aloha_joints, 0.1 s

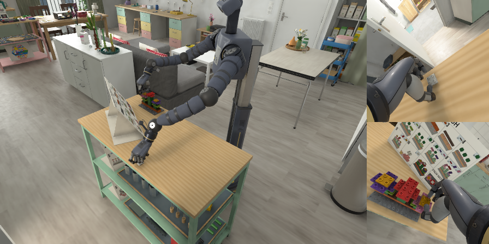R joints 49 24 -52 76 59 -60 -6, 620 -76 106, -7 7 -100, 73 68 0, 12, tips 17 27 106, 18 65 108, 7 43 74, -10 40 66, -22 39 59. L joints 61 55 -92 57 49 -38 72, 605 553 19, 0 0 -100, -75 -66 0, 24, tips 16 -19 106, 16 -74 108, 6 -43 74, -10 -40 66, -21 -39 60. Torso joints 831. Base. Camera 448 1439 893, -7 -82 -57, -100 6 3
[1.066, 0.965, -1.606, 0.995, 0.847, -0.670, 1.259, 0.26, 0.016, -0.019, 0.106, 0.016, -0.074, 0.108, 0.006, -0.043, 0.074, -0.010, -0.040, 0.066, -0.021, -0.039, 0.060, 0.859, 0.423, -0.911, 1.329, 1.031, -1.042, -0.102, 0.13, 0.017, 0.027, 0.106, 0.018, 0.065, 0.108, 0.007, 0.043, 0.074, -0.010, 0.040, 0.066, -0.022, 0.039, 0.059, 0.831, 0.000, 0.000, 0.000]

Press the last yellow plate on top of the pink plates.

[1.066, 0.965, -1.606, 0.995, 0.847, -0.670, 1.259, 0.26, 0.016, -0.019, 0.107, 0.016, -0.074, 0.107, 0.006, -0.043, 0.074, -0.010, -0.040, 0.066, -0.021, -0.039, 0.059, 0.855, 0.422, -0.912, 1.329, 1.027, -1.038, -0.101, 0.08, 0.017, 0.030, 0.106, 0.018, 0.060, 0.108, 0.007, 0.044, 0.074, -0.010, 0.040, 0.066, -0.021, 0.039, 0.060, 0.831, 0.000, 0.000, 0.000]
